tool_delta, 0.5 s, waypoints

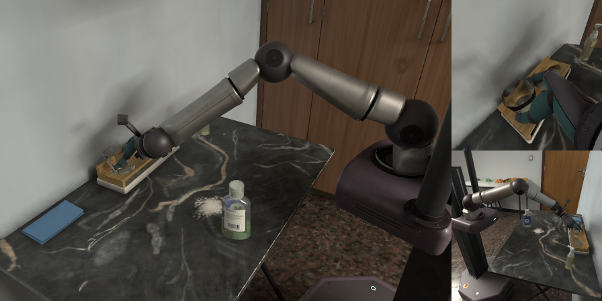R -314 652 969, -70 71 9, 13 -1 99, 70, tips 14 5 125, 24 94 127, 7 87 125, -10 43 56, -22 41 51. Base. Camera 1483, 0 54 84, 100 0 0

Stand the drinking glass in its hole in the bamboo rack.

R498500502500500500485t503516499i500499500m500486497r500500500l501500501
